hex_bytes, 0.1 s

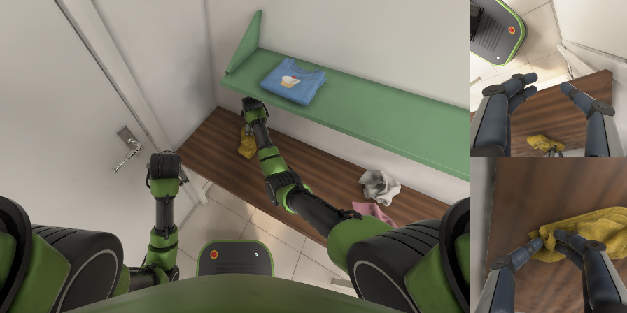R 73 712 596, 0 100 -6, -7 -6 -100, 16, tips 0 -17 145, 12 15 146, -12 16 146. L -225 654 311, 4 100 7, -55 -4 83, 34, tips 0 26 145, 12 -25 146, -12 -25 146. Base. Camera 1531, 0 85 52, 100 0 0

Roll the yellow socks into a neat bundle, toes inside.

8008108027E9802800EFC8008128008007EE8008007EF800800800800800800800BAD800800800800800800800800800800800800
